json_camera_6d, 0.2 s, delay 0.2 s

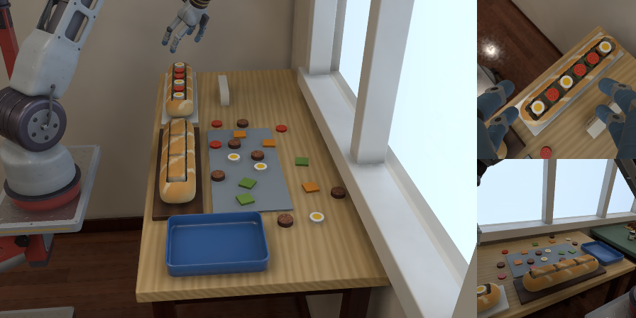R -181 -380 1604, -40 57 71, 58 -44 68, 100, tips 18 -58 147, 18 58 147, -18 58 147, -18 -58 147. Base. Camera 779, 0 -84 -54
{"arm": {"position": [-0.181, -0.380, 1.604], "rotation": [-0.709, -0.688, 0.155, 0.579, -0.443, 0.685], "gripper": 0.100, "thumb": [0.018, -0.058, 0.147], "index": [0.018, 0.058, 0.147], "middle": [-0.018, 0.058, 0.147], "ring": [-0.018, -0.058, 0.147]}, "base": [0.000, 0.000, 0.000]}

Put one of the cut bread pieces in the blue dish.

{"arm": {"position": [-0.180, -0.366, 1.581], "rotation": [-0.682, -0.691, 0.242, 0.647, -0.414, 0.640], "gripper": 0.078, "thumb": [0.018, -0.046, 0.147], "index": [0.018, 0.046, 0.146], "middle": [-0.018, 0.046, 0.146], "ring": [-0.018, -0.046, 0.146]}, "base": [0.000, 0.000, 0.000]}
